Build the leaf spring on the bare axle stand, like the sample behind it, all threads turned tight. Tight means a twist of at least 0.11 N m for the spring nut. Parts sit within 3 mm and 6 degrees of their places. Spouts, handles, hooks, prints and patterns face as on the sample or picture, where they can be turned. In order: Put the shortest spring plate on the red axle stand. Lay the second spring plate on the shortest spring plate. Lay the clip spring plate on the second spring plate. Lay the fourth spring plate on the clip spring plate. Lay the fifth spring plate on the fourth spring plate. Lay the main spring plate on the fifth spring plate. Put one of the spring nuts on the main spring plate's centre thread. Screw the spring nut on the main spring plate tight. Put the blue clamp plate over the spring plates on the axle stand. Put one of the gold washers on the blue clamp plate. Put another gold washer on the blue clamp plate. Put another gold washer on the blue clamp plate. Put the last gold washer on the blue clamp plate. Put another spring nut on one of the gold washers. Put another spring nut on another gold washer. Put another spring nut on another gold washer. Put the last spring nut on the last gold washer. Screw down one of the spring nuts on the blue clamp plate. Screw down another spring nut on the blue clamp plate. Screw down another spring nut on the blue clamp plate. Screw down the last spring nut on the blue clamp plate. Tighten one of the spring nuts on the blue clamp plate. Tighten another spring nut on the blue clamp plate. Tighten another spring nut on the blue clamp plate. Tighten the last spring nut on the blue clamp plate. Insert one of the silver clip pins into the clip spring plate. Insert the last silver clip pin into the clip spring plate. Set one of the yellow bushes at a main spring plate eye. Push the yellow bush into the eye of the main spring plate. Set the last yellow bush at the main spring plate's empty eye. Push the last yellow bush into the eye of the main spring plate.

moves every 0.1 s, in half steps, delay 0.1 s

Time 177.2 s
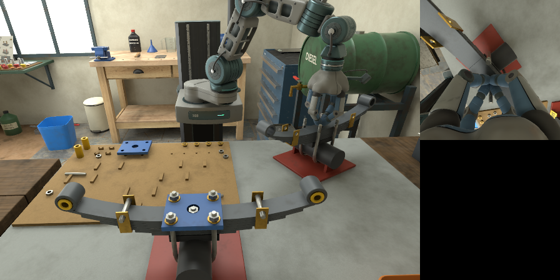C528 R586581437500600500412500453004t500488655i510500655m500511655r489500655e536497486

R500508500501608502500t500506498i490500495m500490495r510500495
R500508500501608502500t500505498
R501508502500602500500
R501508502500564500500i492500496m500491496r508500496
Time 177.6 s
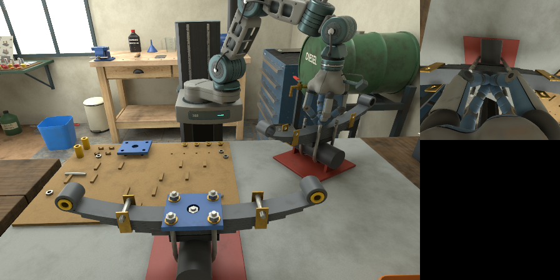C528 R586581437500600500408500539002t500489655i509500655m500510655r490500654e538497488

hold
R500508500501504502500t500501500i497500499m500496499r502500499
Rt500500501i498500499m500497499r501500499
Rt500497501i502500501m500502501r497500501
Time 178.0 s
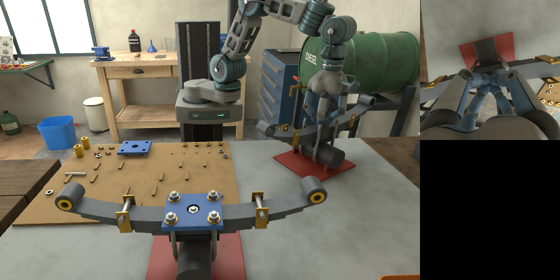C528 R586581437500600500413500549003t500488655i510500655m500510655r490500655e539497489

Rt500499500i499500500m500499500r500500501
R501508502500496500500t500498501i502500501m500502501r498500501
Rt500495501i507500501m500507502r494500501
R501508502500492500500t500492502i511500502m500511503r491500502
R500508500500484500500t500493501i511500502m500512503r492500501
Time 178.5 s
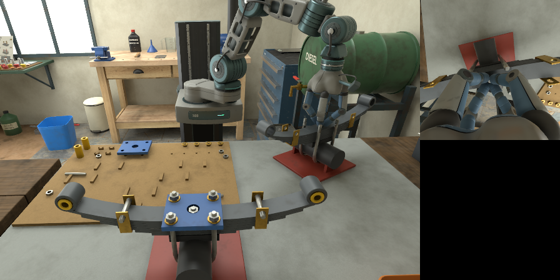C528 R586581437500600500412500547008t500484657i514500656m500511654r485500656e539497489

R498506501502466499500m500514504
R500504500502448499500i503500500m500512503
R500502500500422500500m500504501r496500501
R500502500500402500500m500502501
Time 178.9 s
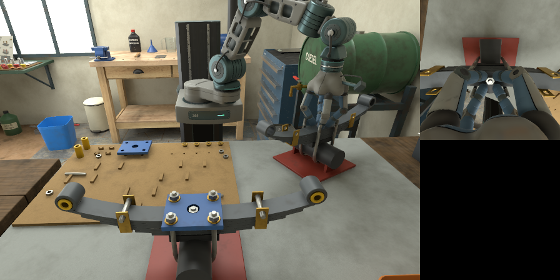C528 R586582438500600500402500520022t500480657i522500657m500521657r479500657e538497488

R499502498500392500500r499500500
R499500498500392500500
R500498500499392498500m500499500
R500500500500392500500
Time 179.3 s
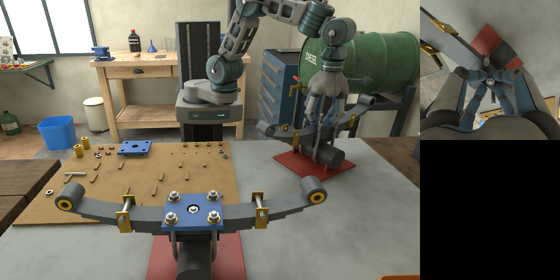C528 R586582438500600500423500436026t500478658i522500657m500523658r478500657e536497486

R499500498500392500500
R500500500500392500500
R498502501500392500500
R500502500500392500500
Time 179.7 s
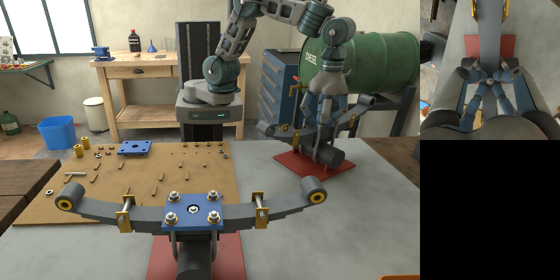C528 R586582437500600500482500402023t500479657i521500656m500521657r479500656e534497484

R500502500500392500500i501500501r498500501
R500500500502392499500
R498498501500392500500
R500500500500392500500
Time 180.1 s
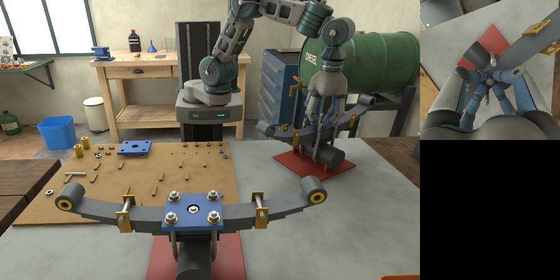C528 R586582437500600500566500425024t500478658i522500657m500522657r478500657e532498482

R500500500500392500500
R500500500500394500500
R498500501500392500500r499500501
R500500500500392500500
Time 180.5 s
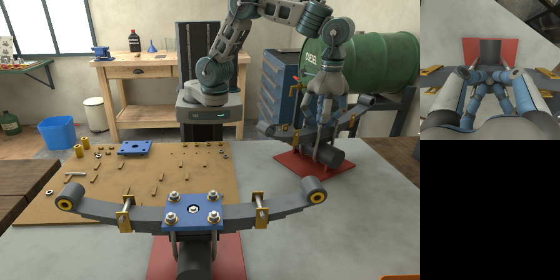C528 R586582437500600500599500485022t500479657i521500657m500520657r478500657e531498481

R499502498500392500500
R500500500500392500500
R501498502500392500500
R500500500500392500500
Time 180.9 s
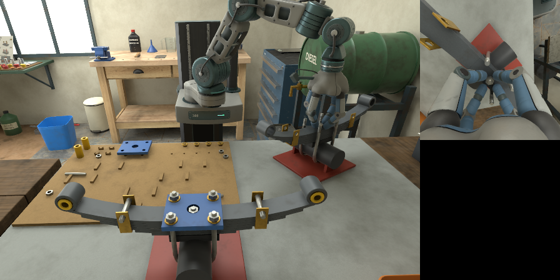C528 R586582437500600500580500561024t500478658i522500657m500522657r478500658e529500479

R499500498500392500500
R500500500499394498500
R498502501499394498500
R500500500500392500500
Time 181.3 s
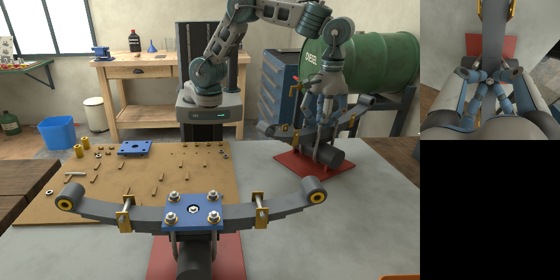C528 R586582437500600500513500599024t500478657i521500657m500521657r479500657e528501478

R500500500500392500500
R500500500500400500500
R500498500500436500500
R500500500500476500500
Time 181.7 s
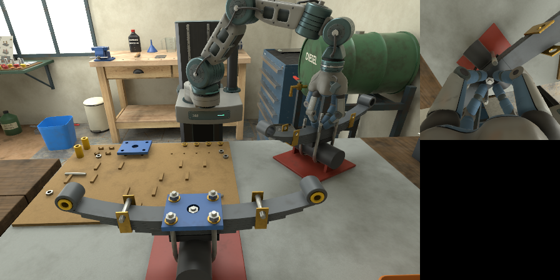C528 R586582437500600500440500580024t500478658i522500657m500522657r478500658e527502477

hold
hold
R500498500500504500500t500505500i495500500m500495500r505500500
R500498500500510500500
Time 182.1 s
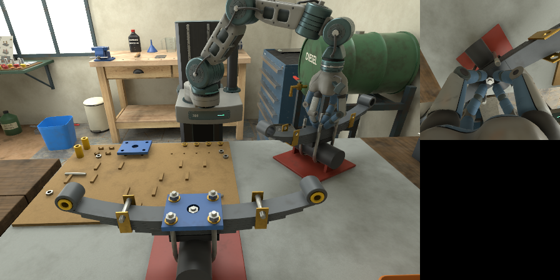C528 R586582437500600500439500579024t500478658i522500657m500522657r478500658e527502477

R500500500500526500500t500505500m500495500r505500500
R498500501500544500500t500504500i495500500m500495500r505500500
R500500500500572500500t500503499i496500498m500496498r505500498
R500500500500596500500t500504497i493500496m500494496r507500496
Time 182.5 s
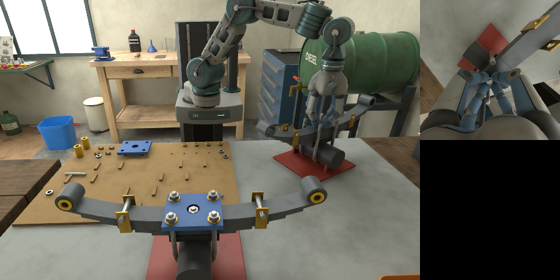C528 R586582437500600500460500592013t500483658i517500658m500516658r484500658e527501477

R500502500500606500500t500504497
R497502499500608500500m500496498r505500497
R498502501500610500500
R500502500501610502500
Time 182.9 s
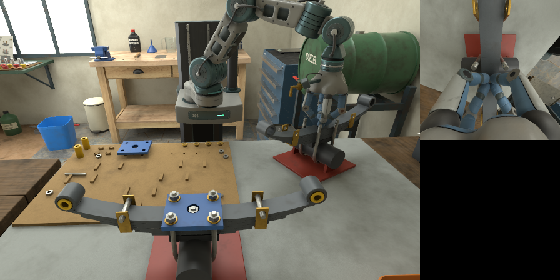C528 R586581437501600500537500593007t500486656i513500655m500512655r488500655e528500478

R500504500501608502500t500502499i497500499m500497499r504500498e504502500
R500504500500608500500t500503499i496500498m500496498r505500498
R498504501500610500500i495500498m500495498
R500504500501610502500t500503499i494500498m500494497r506500497
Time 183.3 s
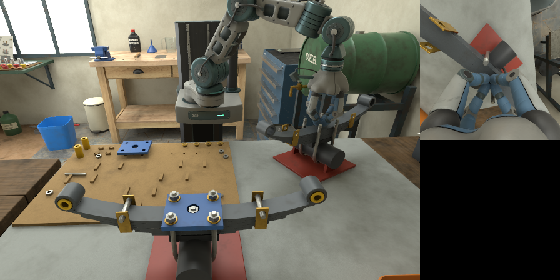C528 R586581437501600500593500538004t500488655i511500654m500511655r489500655e529500479

R500504500503610501500t500504498i493500496m500493496r507500496
R498504501502610499500t500505498i492500496m500492496r508500496
R498506501500608500500i491500495m500491495r509500495
R500506500501608502500t500502500i496500498m500495498r505500498
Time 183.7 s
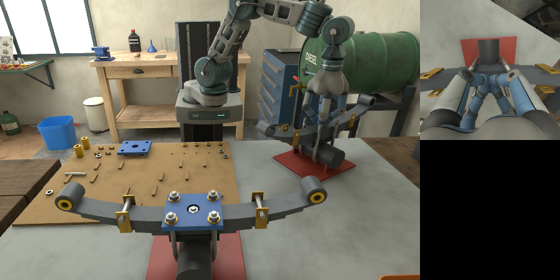C528 R586581437501600500591499458002t500489654i510500654m500510654r490500654e530499480

R500506500501610502500t500502499i495500497m500494497r506500497
R499506503500610500500t500501499i496500498m500496498r504500498
R499506503500608500500t500500501i499500500m500498499r501500500
R501506502502608499500t500500501i499500500
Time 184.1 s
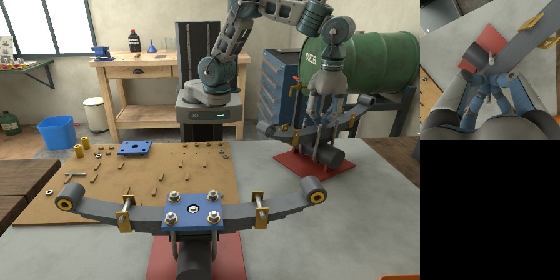C528 R586581437500600500533500405002t500489654i510500654m500511655r491500654e532498482

R500506500503610501500m500498499r501500500
R500506500501610502500
R500506500501608502500r502500499
R500506500500608500500m500497499
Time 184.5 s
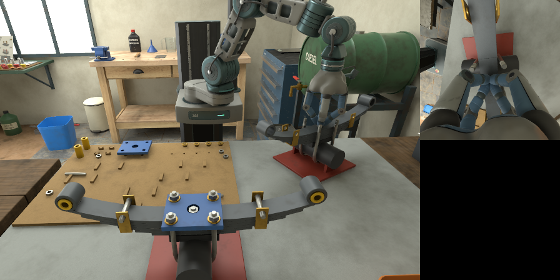C528 R586581437500600500454500411003t500489656i511500655m500511655r490500655e534497484

R500506500500610500500
R501506502500610500500
R501506502501608502500
R500506500501608502500
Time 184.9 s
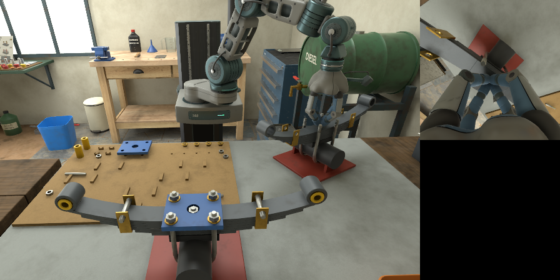C528 R586581437500600500402501482003t500488656i511500655m500511655r490500655e536497486

R500506500500610500500
R500506500500602500500
R500506500501564502500
R500506500501524502500
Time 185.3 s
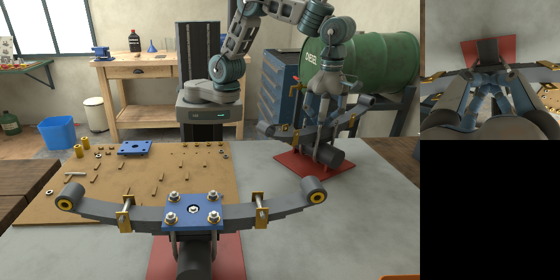C528 R586581437501600500411500545003t500488656i511500655m500511655r490500655e538497488

hold
Rr503500499
Rm500498499r502500499
Ri499500500m500499500r501500500
R500506500500496500500t500499500i501500500m500501500r499500500
R500506500500490500500t500496500i504500500m500503500r496500500
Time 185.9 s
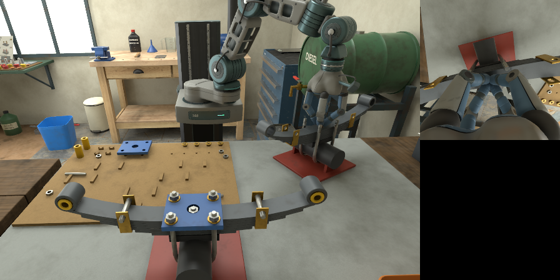C528 R586581437500600500413500549004t500488656i511500655m500511655r490500655e538497488

R500506500500484500500t500494500i506500500m500505500r494500500
R500506500500468500500t500491501i510500502m500507501r490500502
R500504500500448500500t500492502i513500504m500508502r489500503
R500502500500428500500t500495501i513500504r493500502
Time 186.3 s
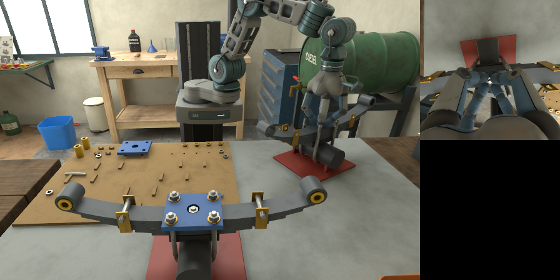C528 R586582437500600500406500533017t500481656i517500655m500517656r483500655e538497488

R500500500500414500500i506500502r497500501
R501500502500408500500t500498501i500500501
R500500500500408500500i499500499
R499498498500408500500t500504499i494500498m500495498r505500498
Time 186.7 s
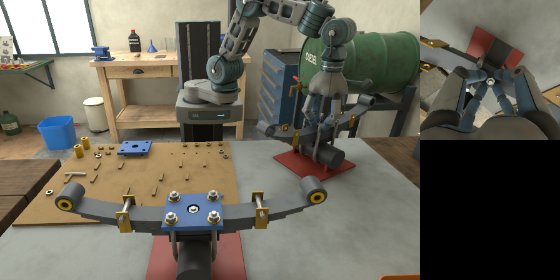C528 R586582437500600500407500463025t500477658i524500658m500521657r478500657e536497486

R500500500500408500500t500501500i498500500m500501501r500500501
R500500500500408500500
R500500500500416500500m500503501
R500498500502446499500t500499500
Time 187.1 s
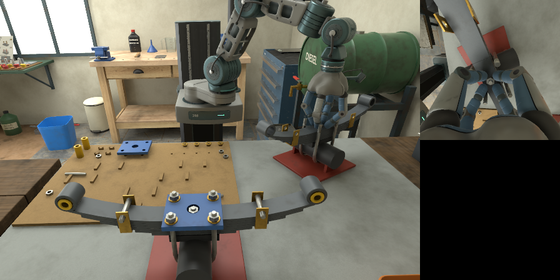C528 R586582437500600500449500414023t500479657i522500657m500521657r478500658e534497484

hold
R498502501t500498501
Rt500497501
Rt500503501i495500500m500496501r506500500
R498502501500504500500
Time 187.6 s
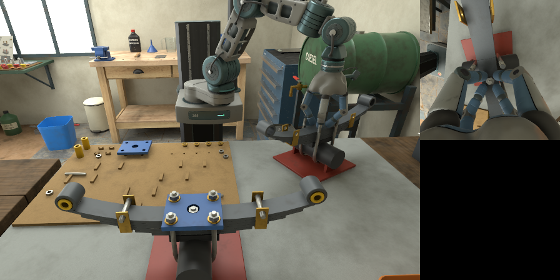C528 R586582437500600501457501410022t500480657i522500657m500521657r478500658e534497484

R500502500500510500500t500504500i495500500m500496500
R500500500500524500500t500504500i495500500m500495500r505500500
R500500500500542500500t500503498i495500497m500494497r505500497
R500500500498566501500t500506496i490500494m500489494r510500494
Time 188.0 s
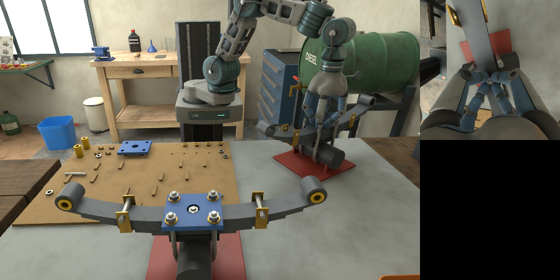C528 R586582437500600501446501416015t500483658i517500658m500517658r484500658e534497484

R500500500498586501500t500509495i486500492m500485491r514500492
R500500500500594500500t500505497i492500496m500491495r508500496
R500504500500596500500t500501500i498500500m500497499r502500499
R500504500500598500500i499500499m500498499r502500499
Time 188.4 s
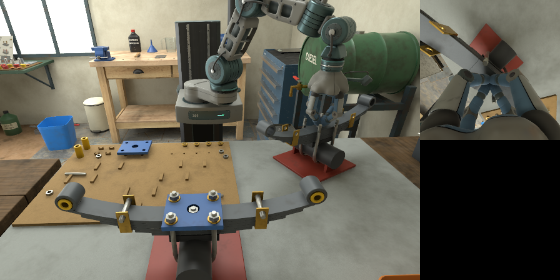C528 R586581437500600500407500464003t500488655i511500654m500511654r490500654e536497486

R500504500500598500500t500501500i498500499m500497499r503500499
R500504500500596500500t500501500i499500500m500499500r501500500
R500504500500590500500
R500504500500556500500
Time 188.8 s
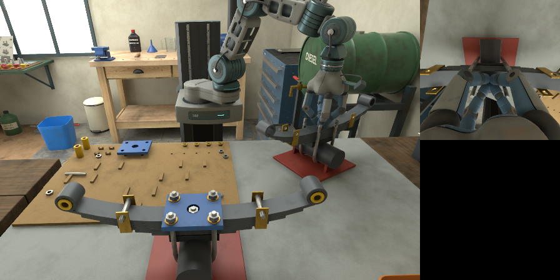C528 R586581437500600500406500534004t500487655i511500654m500511654r490500654e537497488

R500506500501520502500m500498499r502500499
hold
hold
Rm500498499r502500499
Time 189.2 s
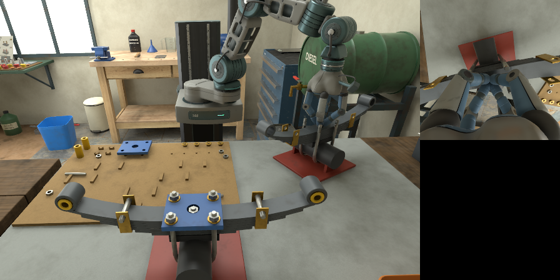C528 R586581437500600500413500549004t500488655i512500655m500511655r489500655e538497488

R500504500t500498500i501500500m500501500r499500500
Rt500494502i506500502m500507502r493500502
Rt500491502i510500503m500510503r489500503
Rt500492502i510500503m500511503
Ri509500502m500508502r494500501
Ri504500500m500504500
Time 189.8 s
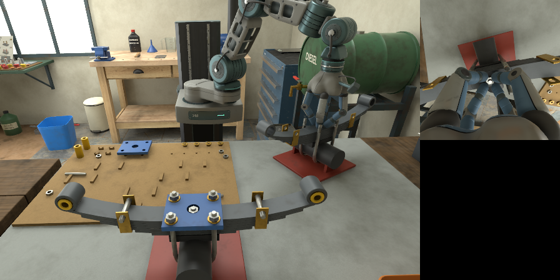C528 R586582437500600501413499549020t500480657i519500657m500519657r481500657e539497488

Ri502500500m500501500r497500500
R500498500
R500490500m500499500r496500501
R500480500
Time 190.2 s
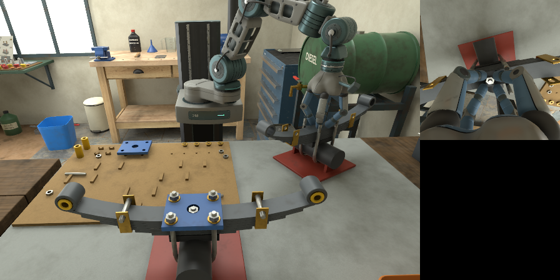C528 R586581437500600501413500549026t500478658i522500657m500523657r479500657e538497488

R500466500r499500501
R499458498
R498470501i499500500r501500500
R498488501
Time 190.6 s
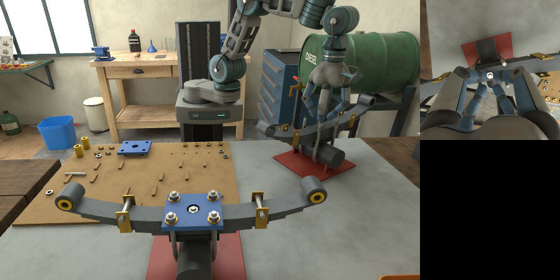C528 R586574437500600500413500549025t500478658i522500657m500522657r477500658e537496489

hold
hold
hold
R500494500t500488500i512500500m500512500r488500500
R500484500500498500500t500477500i524500500m500524500r477500500
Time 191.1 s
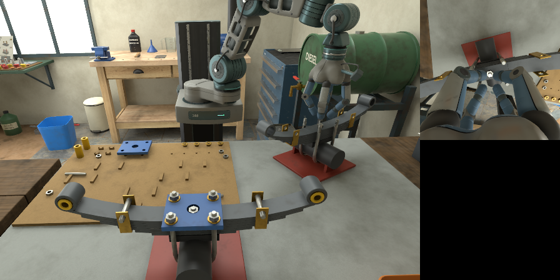C528 R586573437500600501413500549025t500478658i522500657m500522657r477500658e537496489

R495464496499496498500m500522500
R485446491499492498500
R460444478500488500500
R437454465501486502500
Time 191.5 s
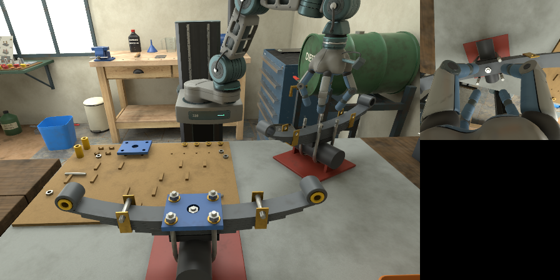C528 R583565436501600500411501545070t500455658i544500657m500544657r456500658e535495490

R418476453500486500500
R409498451500486500500
R408512450500488500500
R411520450500490500500
